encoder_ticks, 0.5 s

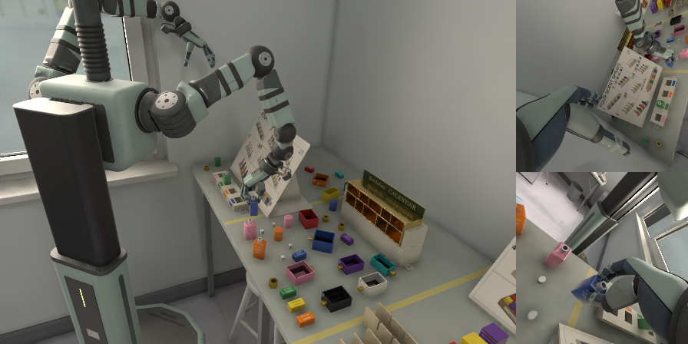R joints 121 27 -38 112 -36 -41 -152, 257 -375 88, 0 -1 -100, -49 87 -1, 19, tips 14 23 104, 21 55 105, 7 55 105, -9 34 52. L joints 153 -6 18 74 -42 -48 -15, 491 -59 474, -1 0 -100, -30 95 0, 81, tips 13 10 103, 18 -89 104, 3 -89 105, -11 -90 102. Torso joints 812. Base. Camera -671 -727 708, 84 30 -46, 35 -94 2
3430,2359,1612,3317,1635,1581,319,19,14,23,104,21,55,105,7,55,105,-9,34,52,3793,1984,2251,2891,1570,1504,1873,81,13,10,103,18,-89,104,3,-89,105,-11,-90,102,812,0,0,2048

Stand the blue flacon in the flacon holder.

3461,2211,1769,3299,1660,1532,414,6,14,32,101,19,49,103,5,50,103,-8,35,49,3793,1982,2252,2890,1571,1504,1874,81,13,10,103,18,-89,104,3,-89,105,-11,-90,102,812,0,0,2048
